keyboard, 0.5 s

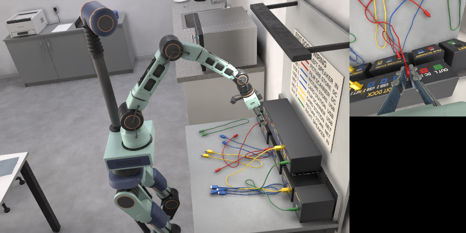R 308 969 1325, 38 92 1, -2 -1 100, 11. Base. Camera 1160, -8 55 83, 99 13 0

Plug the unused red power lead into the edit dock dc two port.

> d14 f3 x11
